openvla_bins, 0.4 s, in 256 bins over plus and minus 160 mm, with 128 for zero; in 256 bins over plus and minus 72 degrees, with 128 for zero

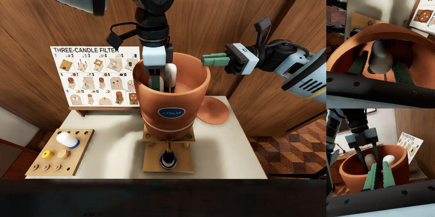R 136 -152 343, -100 5 3, -2 -78 63, 12. L -22 -76 343, -1 63 78, -7 -78 63, 55. Base. Head 0 51. Camera 557, 0 -63 -78

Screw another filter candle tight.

128 128 128 128 128 128 27 128 128 128 128 146 150 101 128 128 128 128 128
